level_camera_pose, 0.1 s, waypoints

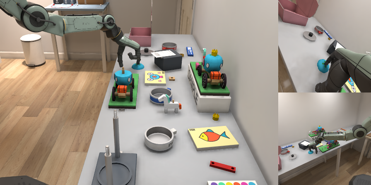R -47 523 1254, 1 100 0, 92 -1 39, 50, tips 19 8 148, 19 103 150, 8 52 90, -13 49 80. Base. Camera 558, 0 49 87, 100 0 0
R488631564501600500592499539050t500500500i500500500m500500500r500500500 B500500500

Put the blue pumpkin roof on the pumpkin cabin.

R484631563500600500592500538050i500501500
